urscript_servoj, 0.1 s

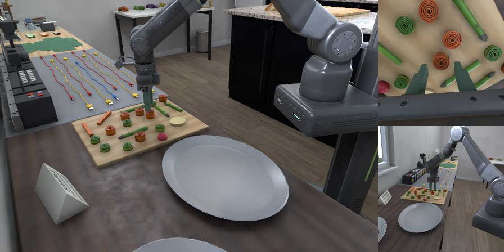R joints 3 57 70 0 52 6, 646 -96 63, 0 0 -100, -17 -99 0, 44. Torso joints 452. Camera 631 793 461, -12 -87 -49, -99 15 -2
servoj([0.0523, 0.9978, 1.2289, 0.0012, 0.9141, 0.1133])
rq_move(153)
set_torso([0.452])

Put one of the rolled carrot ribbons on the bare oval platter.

servoj([0.0525, 1.0221, 1.2300, 0.0013, 0.8892, 0.1239])
